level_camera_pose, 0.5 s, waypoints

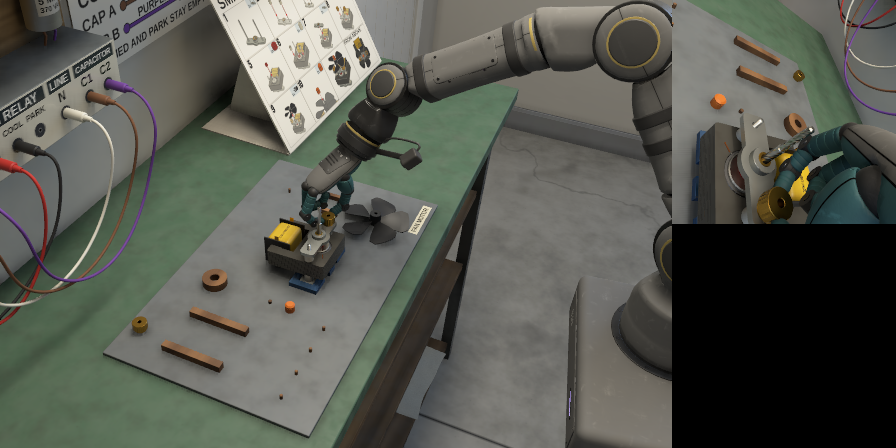R 6 676 832, 0 100 0, -91 0 -42, 6, tips 9 25 91, 19 51 93, 5 37 59. Base. Camera 1608, 2 63 77, 100 -3 0
R502669458500600500409500458006t500500500i500500500m500500500 B500500500

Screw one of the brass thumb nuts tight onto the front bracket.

R502669458500600500409500458010t507497500i495505500
